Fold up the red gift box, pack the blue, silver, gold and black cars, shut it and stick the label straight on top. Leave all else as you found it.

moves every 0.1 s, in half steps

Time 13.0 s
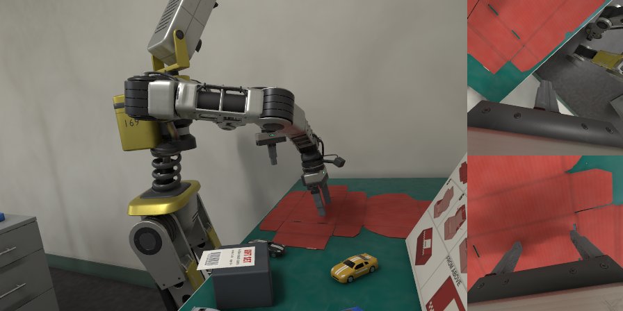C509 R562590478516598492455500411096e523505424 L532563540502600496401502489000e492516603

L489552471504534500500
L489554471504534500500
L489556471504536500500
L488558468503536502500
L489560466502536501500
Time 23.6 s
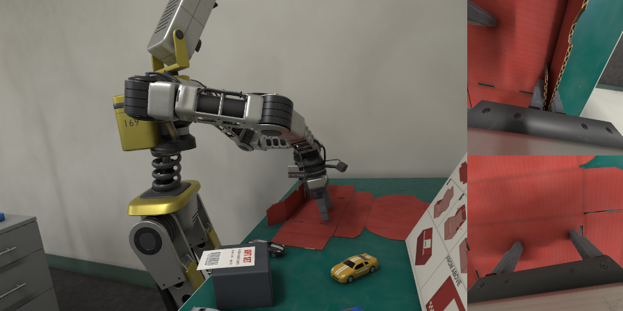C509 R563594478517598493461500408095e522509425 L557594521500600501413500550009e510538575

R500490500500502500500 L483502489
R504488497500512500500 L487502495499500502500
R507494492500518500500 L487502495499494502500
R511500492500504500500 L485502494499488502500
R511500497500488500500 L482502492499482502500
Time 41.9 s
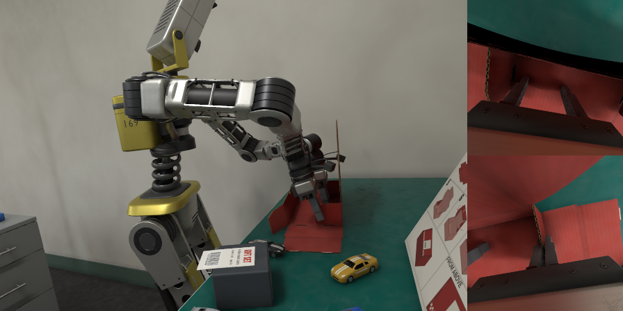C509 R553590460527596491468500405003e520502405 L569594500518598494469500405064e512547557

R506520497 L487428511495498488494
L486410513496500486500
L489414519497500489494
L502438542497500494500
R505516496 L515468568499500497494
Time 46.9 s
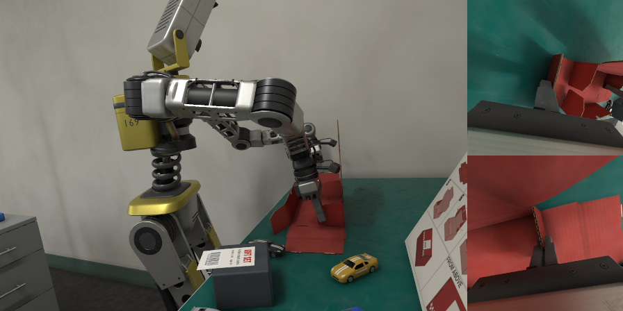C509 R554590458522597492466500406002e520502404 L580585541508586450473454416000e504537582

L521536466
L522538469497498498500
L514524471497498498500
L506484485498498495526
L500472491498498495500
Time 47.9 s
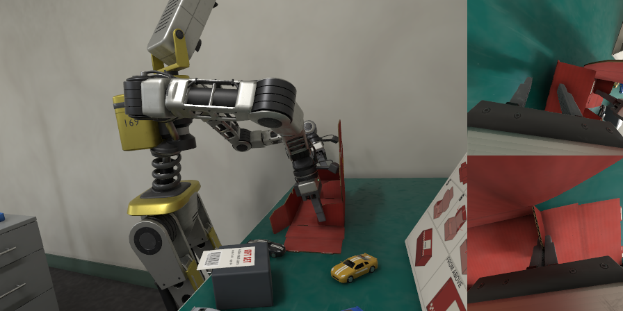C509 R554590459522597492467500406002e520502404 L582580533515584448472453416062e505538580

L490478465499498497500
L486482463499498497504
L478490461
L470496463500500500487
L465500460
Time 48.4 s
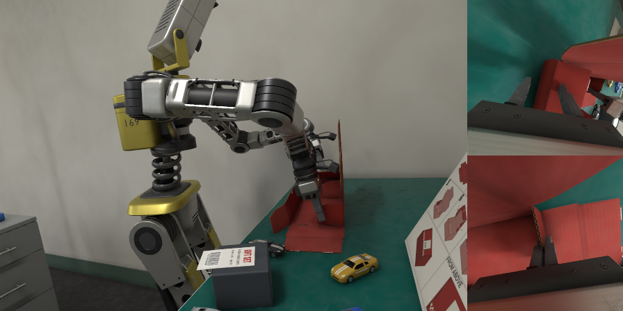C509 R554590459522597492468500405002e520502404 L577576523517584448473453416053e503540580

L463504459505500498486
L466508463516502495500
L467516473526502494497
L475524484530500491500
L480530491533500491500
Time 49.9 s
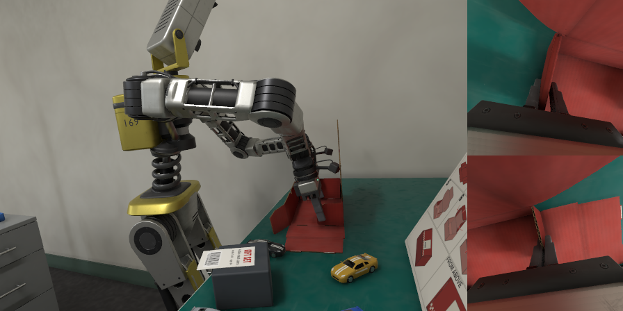C509 R554590459522597493468500405002e520502404 L570592516528595490468500405016e504545573

L508508507500500500491
L507506504500500500493
L507506504499498497493
L506506501499498497494
L504506500500500500495
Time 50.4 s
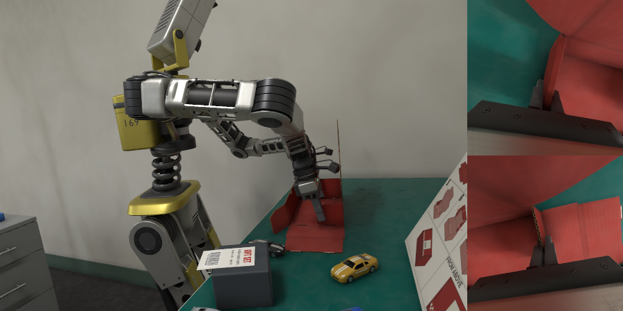C509 R554590459522597493468500405002e520502404 L570592517529595490468500405009e504545573

hold
L505504498
hold
L505504498498498499500
L503504499498498499507
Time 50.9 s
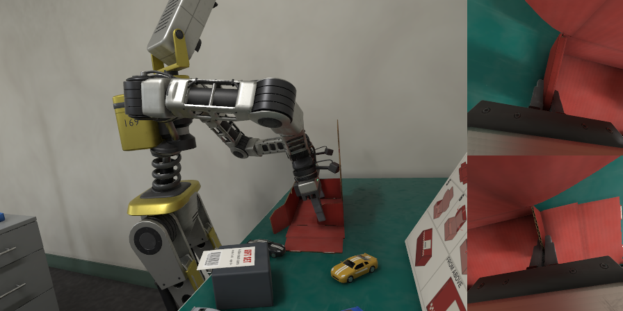C509 R554590459522597492468500405002e520502404 L571592517529595491468500405008e504545573

L503506499495498488500
L504506500491498475500
L503510499489498466507
L503512499488498468500
L500518500492500477500
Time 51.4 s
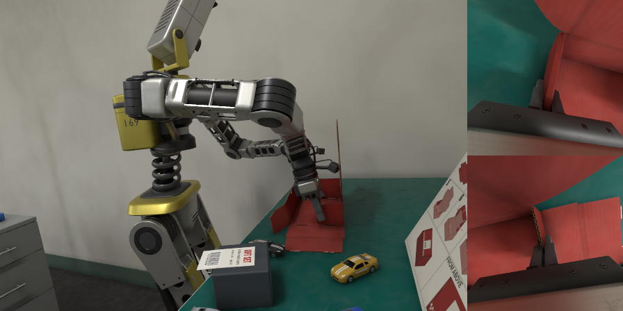C509 R554590459523597492468500405002e520502404 L571592517546587485468500405009e497545577

R502504501 L500526500494500483500
L497530501
L497532501
L497534501
hold
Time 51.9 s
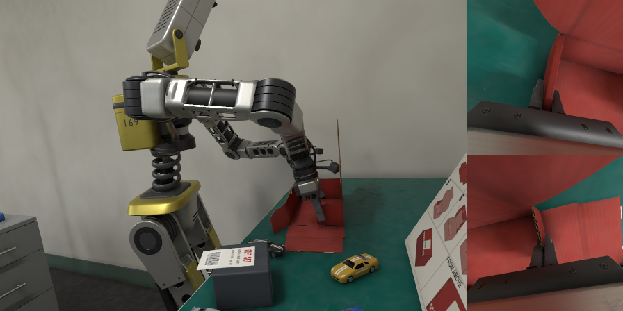C509 R554590459522597493468500405002e520502404 L572592517548586484468500405009e496546578

hold
hold
L495536502496500491509
L495538502
L495540502
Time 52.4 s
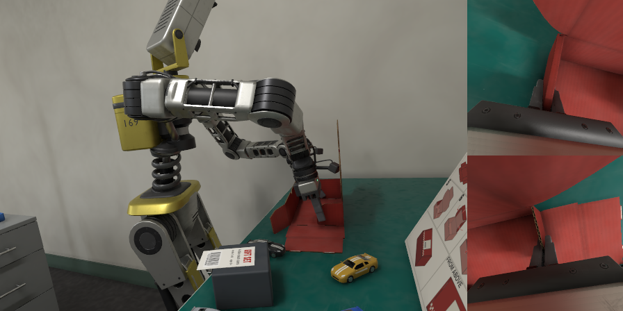C509 R554590459522597493468500405002e520502404 L572592517549586484468500405010e495546578

L495540502497500494500
hold
hold
hold
hold
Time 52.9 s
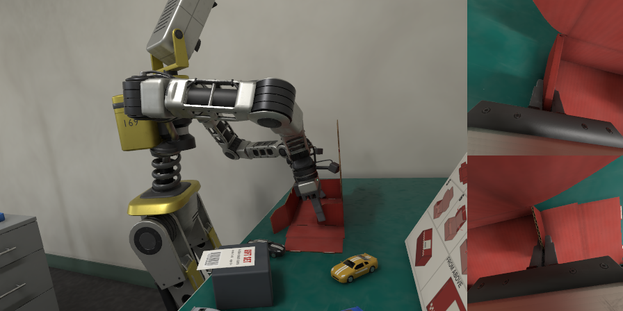C509 R554590459522597493468500405002e520502404 L572592517549586484469500405010e495546578

L495530502497500494490
L495520502497500496500
L495516502501500507500
L495512502506500522500
L495510502511500534500
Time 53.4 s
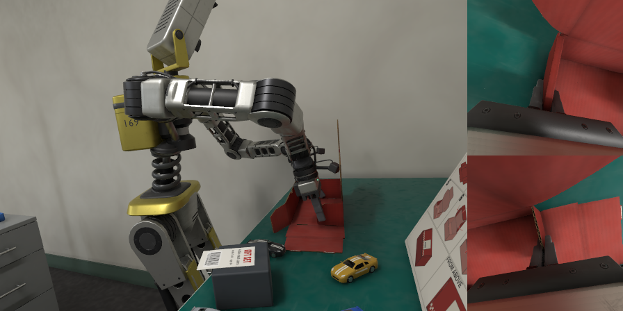C509 R554590459522597493468500405002e520502404 L571592517543589486468500405009e497546577

L496508503511498538500
L497512501508498527500
R501504503500498500500 L500508500503498515500
hold
hold
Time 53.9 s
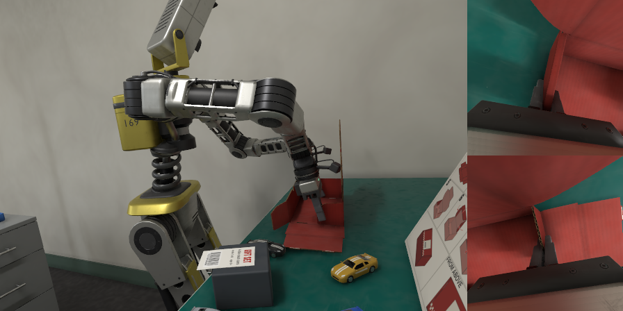C509 R554590459521598493468500405002e520502404 L571592517533594489468500405009e502545574

L498510499497498496506
L498512499494498483500
L500512500490498474500
L501510498490498472506e460502523
R500504500 L498518499492498477500e467504518
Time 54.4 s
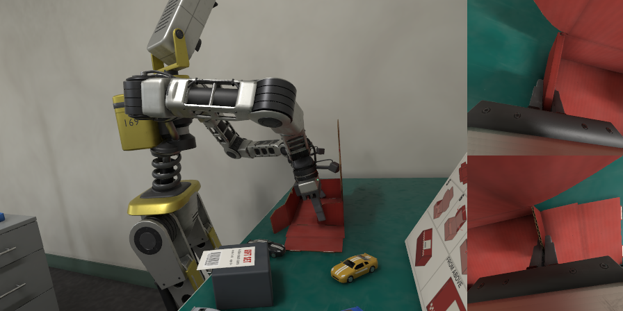C509 R554590459522597493468500405002e520502404 L572592517548586484468500405010e497545578

L494526499
L493530501
L493532501
hold
hold
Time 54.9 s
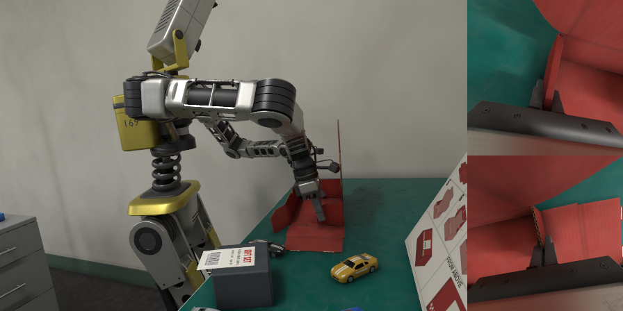C509 R554590459522597493468500405002e520502404 L572592517548586484468500405009e497545578

hold
L491536500495498493509
L491538500
hold
L490538501
hold
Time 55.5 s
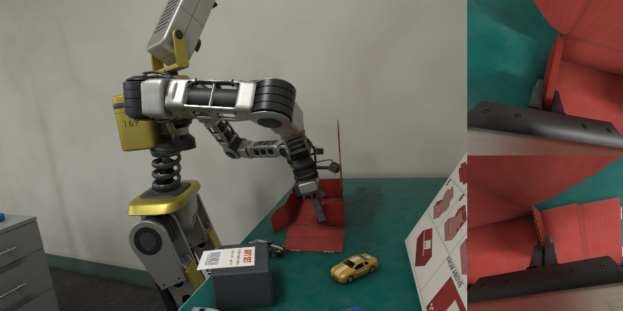C509 R554590459522597493469500405002e520502404 L572592517549586484468500405010e496545579

hold
hold
hold
hold
hold
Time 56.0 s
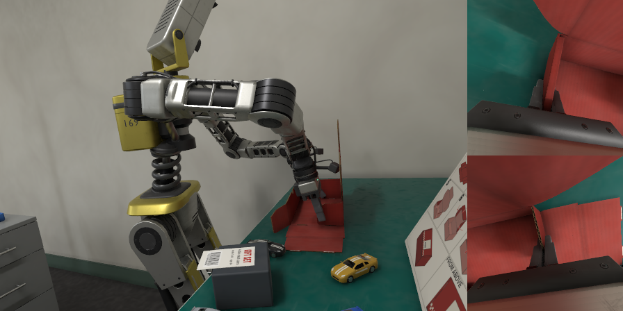C509 R554590459522597493469500405002e520502404 L572592517549586484468500405010e496545579

R500504500497502496520 L490532501
R500504500496504491500 L490526501
L490524501
R500494500
R494476503
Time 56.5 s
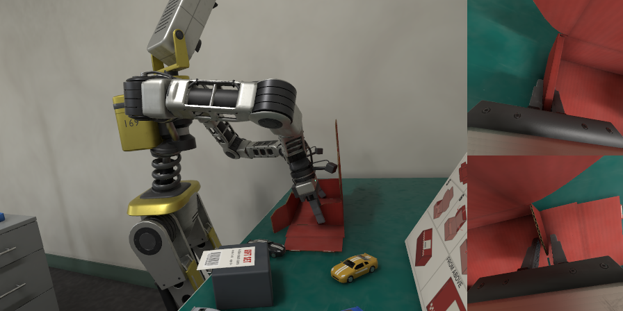C509 R553590459526596491467500406022e520502405 L572592517549585483468500405010e496545579

R483458506501500503492
R460440510503500506500e500458484
R440432513502500508493
R421444515501500507500
R407464519502500505495
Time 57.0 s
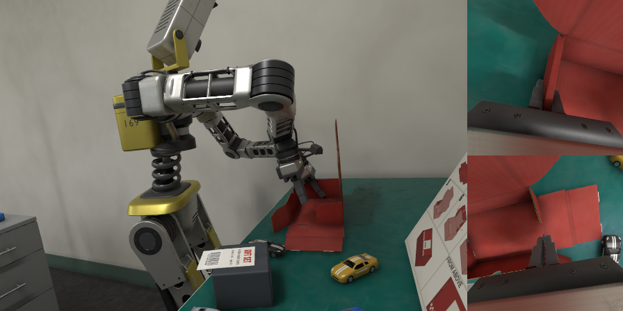C509 R540575462522597492467500406004e520493401 L572592517550585483468500405010e496545579

R399484522e503500511
R401504522e509508525
R428538519
R461568508
R493568480501502503500
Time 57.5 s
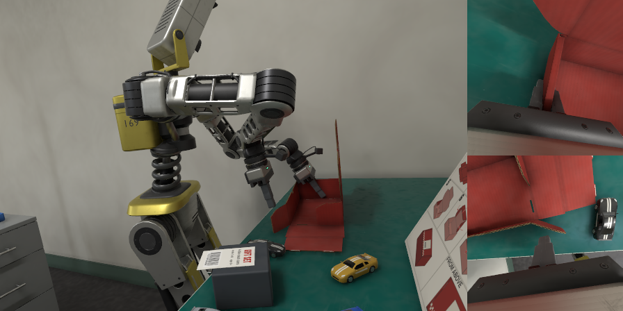C509 R519580467521598493467500406000e521499406 L572592517549585483468500405010e496545579

R517550457502500505500
R545528447
R565510454501500503500e486482463
R576502478502500505500e498476487
R580500508502500505500
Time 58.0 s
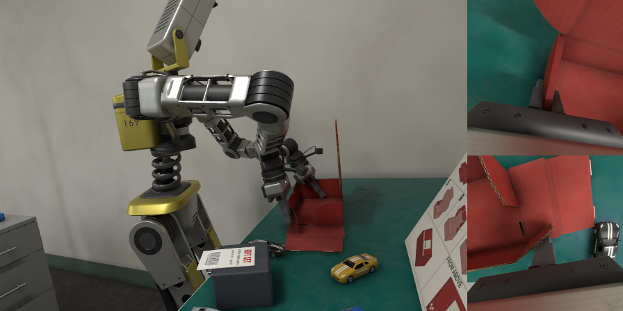C509 R531588456517598494467500406000e518498397 L572592517549585483468500405010e496545579

R572500540502500508500
R554500564503500511500
R523500577505500512500
R496500578505500512500
R480500560504500509500 L493526501
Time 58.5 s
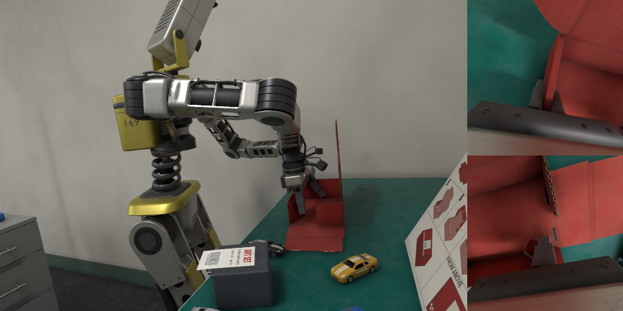C509 R541588472507600497467500406000e522502411 L572592517549585483468500405010e496545579

R480500539e506504531
R488502518e504494514
Re502498505 L494526503498498495500
L494526503
hold
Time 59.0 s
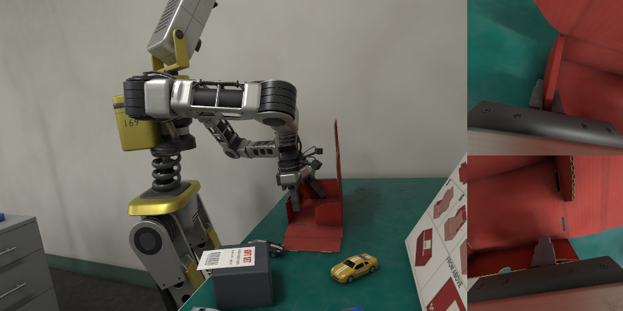C509 R539587477505600498467500406000e523502414 L572592517549585483467500405010e496545579

hold
R500502500
R509502484498500499500
R519502465497500496500
R520500440498500492500
R511500423497500489500
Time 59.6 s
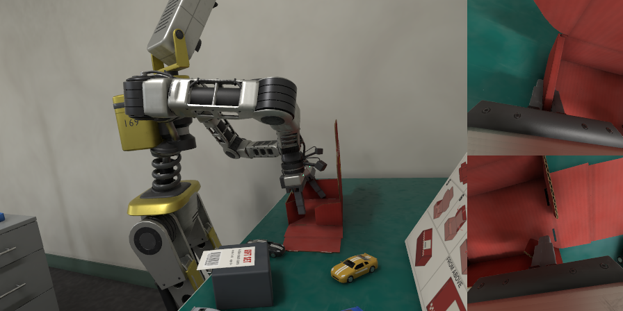C509 R542587468510599497467500406000e521501409 L572592517549586483467500405010e496545579

R499506410497500489500e481482432
R489510405497500494500
R486510401496500495500
R486508398497500494500
R486506398498500492500e453482424
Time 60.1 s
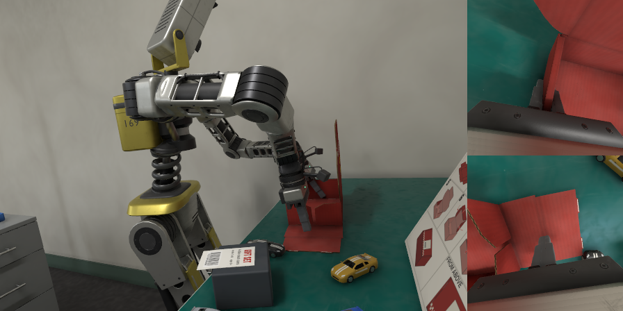C509 R538589441517598494467500406000e513497388 L572592517549586483467500405010e496545579

R485506400497500494500e443494422
R486512405497500494500e435512427
R487516417498500495500
R492510452497500496500
R497504485
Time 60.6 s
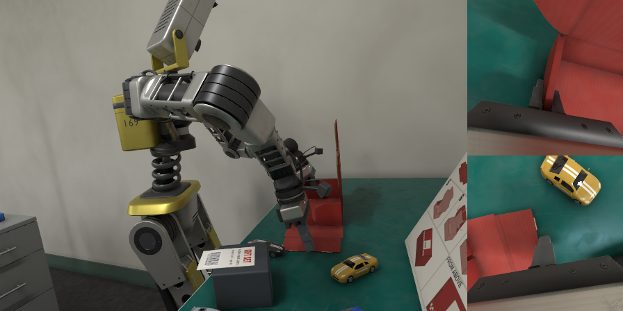C509 R535592421522597493467500406000e498497371 L572592517549585483468500405010e496545579

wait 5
R501500503
hold
hold
hold
L495518502
R502500501 L494510503
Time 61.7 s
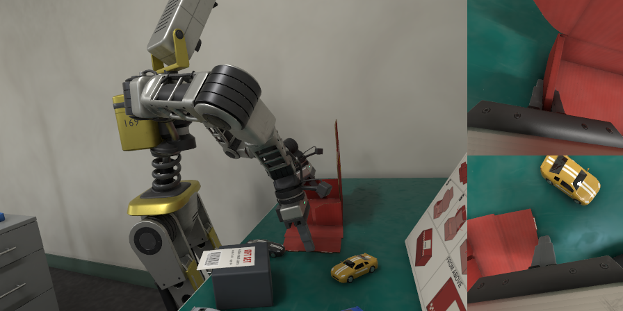C509 R535592421522597492467500406000e498497371 L572592517549586483468500405010e496545579

R509500500500498500500 L496508507498496495500
R515500502500496500500 L499510511497492496500
R517500503500496500500 L499512511499492497500
R515500502500496500500 L499514511499494497500
R509500500 L500520509
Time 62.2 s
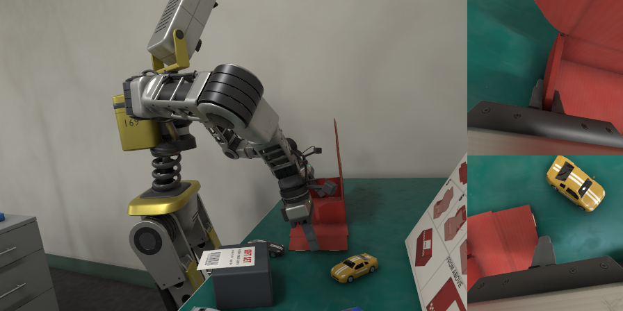C509 R538592421522597493470500405000e500497372 L572591518551585485472499404010e495545579

L499528506
R502500501 L497528505500500496500
hold
hold
hold
hold
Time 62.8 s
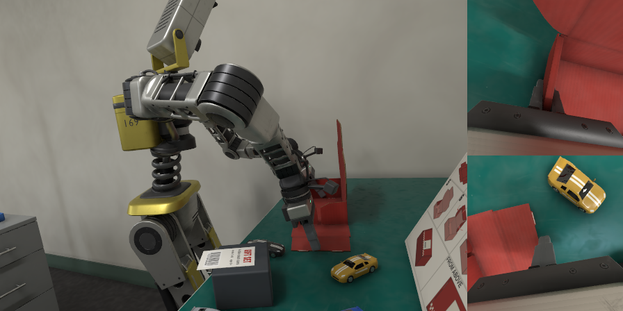C509 R539592421522597493470500405000e500497372 L572592518550586486473500404010e495545578

R508510498496498503500
R512518495491496504500
R508520498
R505516503
R506508510
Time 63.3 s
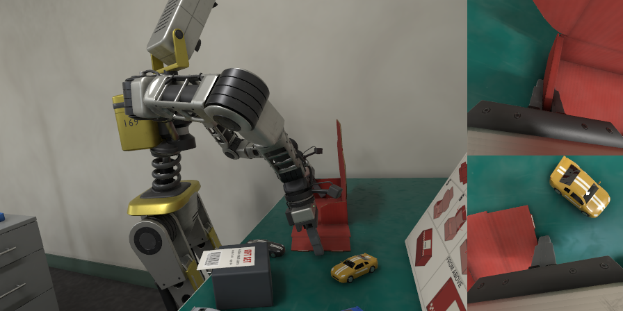C509 R540595420521597489472495404000e502499375 L572592518550585486473500404010e495545578

R506508517
R507508520
R508506523
R506498517
R505490512e505488503
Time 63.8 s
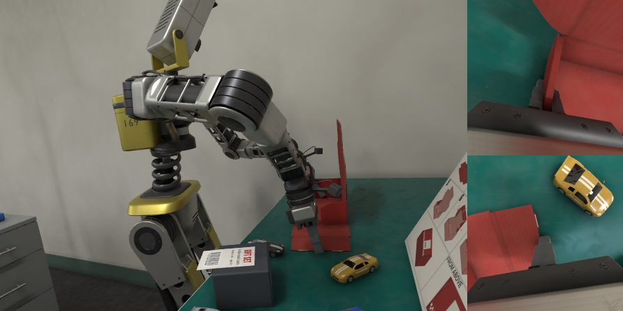C509 R541594422520597488471494404000e504499376 L572592518550586486473500404010e495545578

R506478515505498498500e501484498
R505470519509498496500e491486488
R506468522519500495500e479486477
R507470524524500493500
R504482521519498495500 L495526504
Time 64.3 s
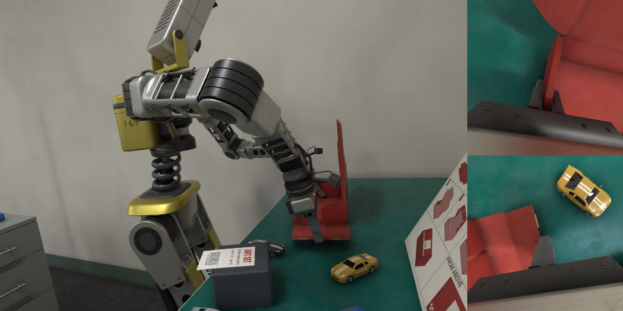C509 R542587424524597499471506404000e500495372 L572592518550585486473500404010e495546579

hold
hold
hold
R503490523519500495500
R507482533534500492500
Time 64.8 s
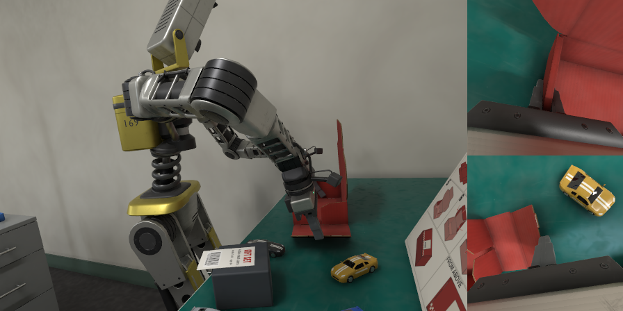C509 R542586425526596507471515405000e497495370 L572592518550585486473500404010e495546578

R509478542540498490500
R513482546539498487500
R524494548537498486500
R536506538532500488500
R539518529518502492500e517516514
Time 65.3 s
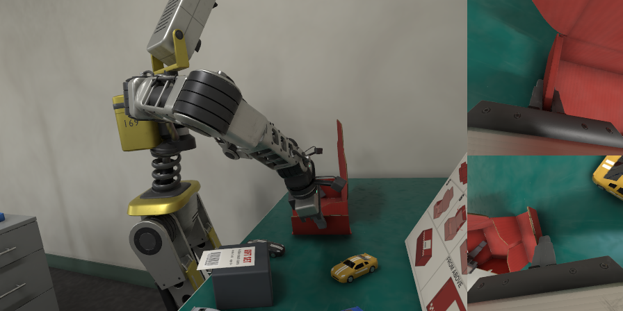C509 R548584434536586535475545414000e491498366 L572592519550585487474500403010e495546578

R537530520e529516523
R537532516502500497500
R535538508500502496500 L494526499496506495509
R525508505
R512480507499502497526
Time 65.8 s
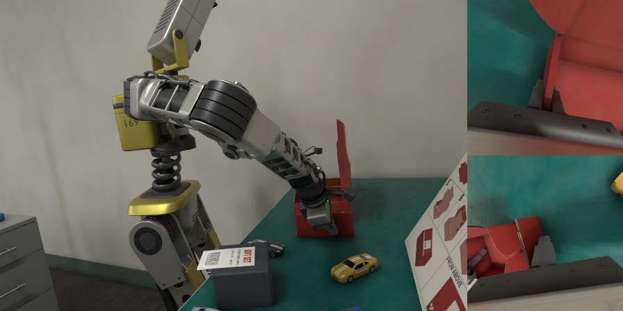C509 R555589437538585536475547415000e496502370 L572592519550585487475500403011e495546578

R506470506498502495500
R503474504500502496531
R504474509499502497500
R506472517499502497512
R509472525499502497500
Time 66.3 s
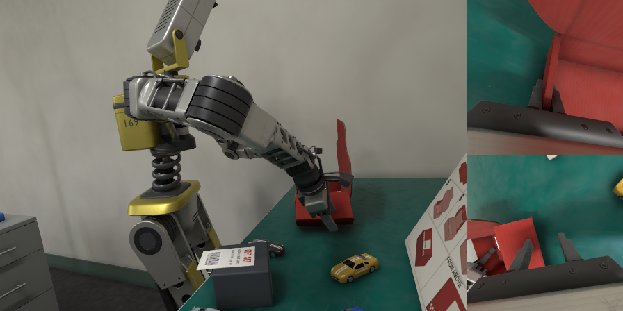C509 R555581439542584535475547415051e495501369 L572592519550585487475500403011e495546579

R511474529499502497510
R515476536497502496500
R513480539497502496505
R505488544e526502524
R499494547500502500487
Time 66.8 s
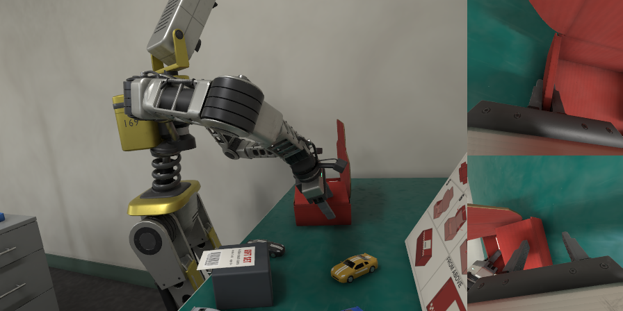C509 R557576449544583533475547415066e500501373 L572592519550586486474500404010e495546579

R498498554497500501500 L496526500
R494504556494500503486
R492510551484500505500
R488518542475498509497
R487524532469498510500e549492568
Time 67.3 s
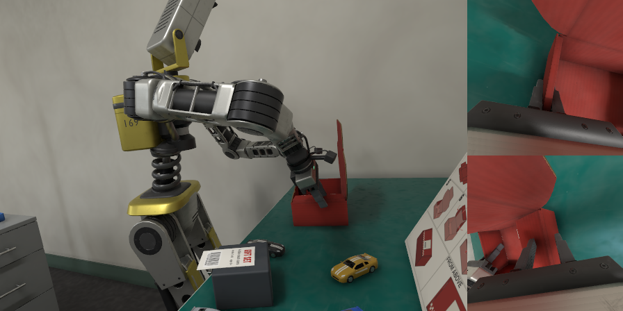C509 R556577462541588522474535410038e510503385 L572592518550585485472500404010e495545579

R487532520468500512500e543494567
R492536507466500511500e535502565
R495538502466500511500e530502562
R499538497470500513500
R506540497475500511500
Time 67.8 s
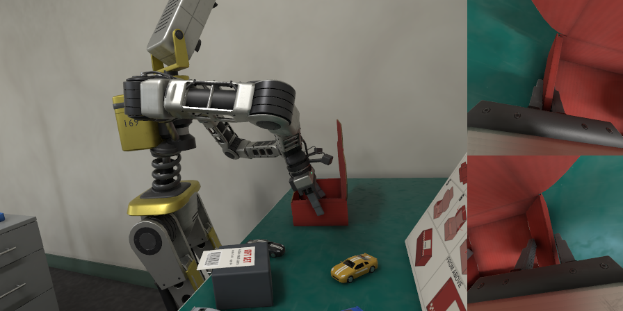C509 R554586464532595495472505404038e519503402 L572592518550585485472499404010e495545579

R510542494484500507500
R508538493494500503490
R506528490
R505520487500500500490
R504512484500500500486
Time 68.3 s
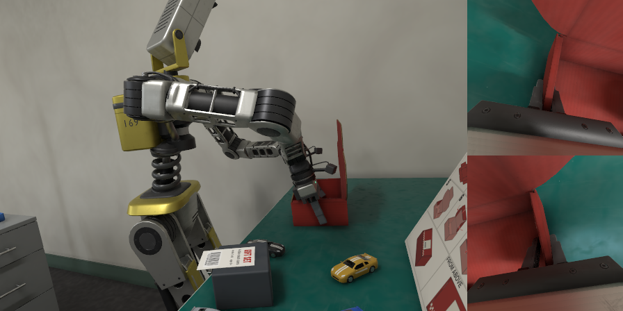C509 R555593462530595491472500404017e520507406 L572592518550585485472499404010e495545579

R505506487500500500490
R506504490498502499492
R505502491498502499493
R506502494499500497495
R506500494499502497495
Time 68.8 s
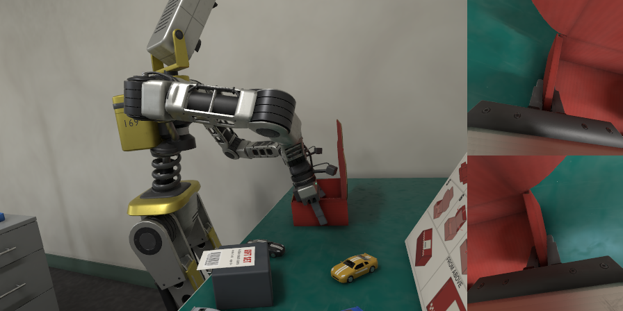C509 R555593461530595491473500404008e519507405 L572592518550585485472499404010e495545579

hold
hold
hold
R506502494495502484507
R506502494491502470500
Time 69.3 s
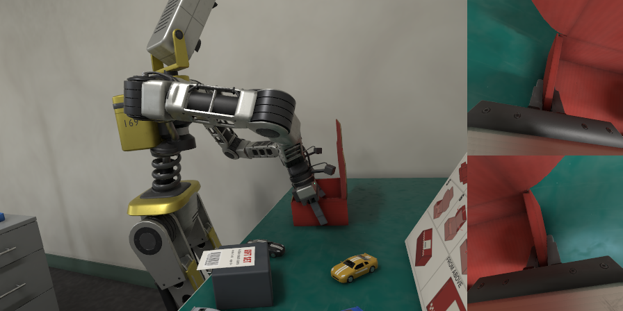C509 R555593461536593490472500404009e519507405 L572592518550585485472500404010e495545579

R506508494488502464507e501510514
R505510496489502466500e501516519
R503518495492502473500e498522515
R502528497e498524512
R500532496
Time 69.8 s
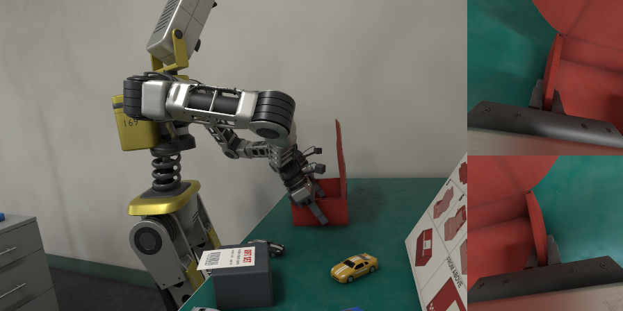C509 R556592460548587486472500404010e520508407 L572592518550585485472500404010e495545579

R497532496495500488507
hold
hold
hold
hold
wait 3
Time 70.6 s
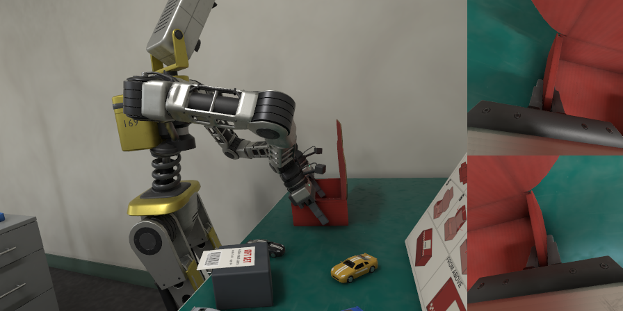C509 R556592460548586486472500404009e520508407 L572592518550585485472500404010e495545579

R497518498495500488490 L498516503498500495490
R497506498 L498508503
R497502498 L498504503
R497500498496500491515 L498504503499500497515
L498504503
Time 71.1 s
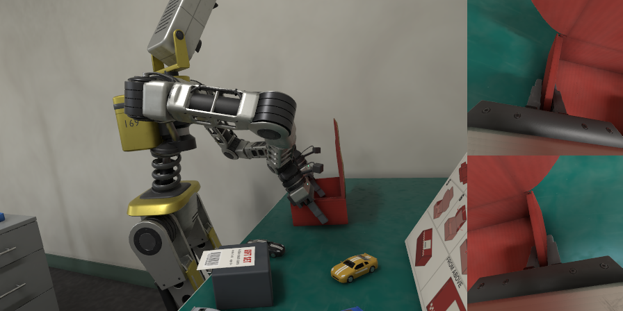C509 R556591460551585485472500404022e520508407 L572591518552584485472500404024e494546580

R498502499
hold
L499506502
R496506500 L499504502
R496502500501500498503 L499500502498500499503
R493488501 L496484503500500500500
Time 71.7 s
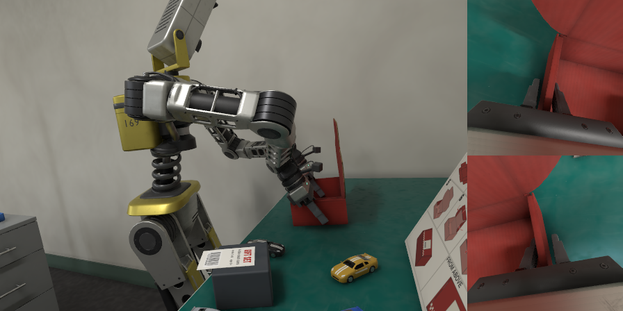C509 R556591460551584485471500404027e520508407 L572591519551584485472500404027e494545580

R492470502500500500500 L493464505501500503503
R488440505502500505500e505458487 L488434505502500508500
R485420503503498511508e504440480 L480412503500500512506
R490420492502494513500e498438467 L470406492495506513500
R501436473502490517507 L461414480486512513506
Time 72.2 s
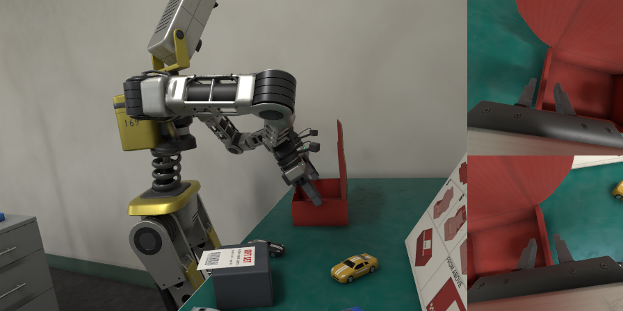C509 R553575460546588487474499404035e520496402 L567572519544588484471497404036e499540583

R517464445502484522500 L454430463480516516500
R528490422500478525507 L449444449475518520504
R525508406500474525500 L446454436474518522500
R513514402501472523506e457486433 L444460428476518523505e511506488
R500516402503472520500e454488438 L443466418481516526500e533516452
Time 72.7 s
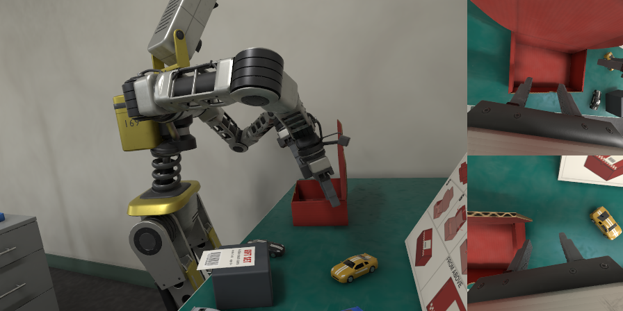C509 R557571439527596495495497400055e511489384 L553557504524588459459470414051e503539581

R491516401501470519507 L441474408486516529504
R480516400499468518500 L443484402493516528500
R474512403500468516500 L447490402497514526505
R472510402498468515500 L447500402502512522500
R476510404496468516500 L449508403508510518503e543496419
